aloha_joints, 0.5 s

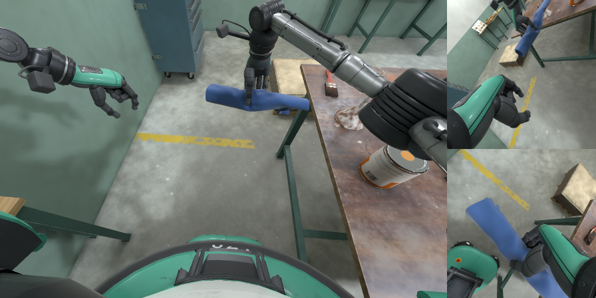R joints 80 14 -70 61 68 -96 44, 553 -48 153, -57 1 -82, 82 -2 -57, 25, tips 20 19 125, 20 62 127, 3 57 127, -12 55 122, -28 52 110. L joints 30 84 -25 114 99 -58 -23, 445 303 193, -1 0 -100, -70 72 0, 20, tips 15 -22 124, 16 -72 125, 6 -43 74, -10 -41 66, -21 -39 60. Torso joints 284. Base. Head 4 52. Camera 112 4 526, 55 4 -84, 6 -100 -1
[0.525, 1.463, -0.437, 1.990, 1.728, -1.017, -0.399, 0.21, 0.015, -0.022, 0.124, 0.016, -0.072, 0.125, 0.006, -0.043, 0.074, -0.010, -0.041, 0.066, -0.021, -0.039, 0.060, 1.404, 0.244, -1.217, 1.059, 1.183, -1.670, 0.769, 0.26, 0.020, 0.019, 0.125, 0.020, 0.062, 0.127, 0.003, 0.057, 0.127, -0.012, 0.055, 0.122, -0.028, 0.052, 0.110, 0.284, 0.000, 0.000, 0.000, 0.064, 0.904]

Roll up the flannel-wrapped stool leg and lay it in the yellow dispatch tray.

[0.523, 1.466, -0.437, 1.991, 1.731, -1.014, -0.401, 0.21, 0.015, -0.022, 0.124, 0.015, -0.071, 0.125, 0.006, -0.044, 0.074, -0.010, -0.041, 0.066, -0.021, -0.039, 0.059, 1.405, 0.243, -1.217, 1.060, 1.183, -1.671, 0.771, 0.11, 0.018, 0.054, 0.114, 0.020, 0.040, 0.119, 0.004, 0.045, 0.122, -0.012, 0.051, 0.120, -0.028, 0.051, 0.109, 0.284, 0.006, 0.000, 0.000, 0.064, 0.903]
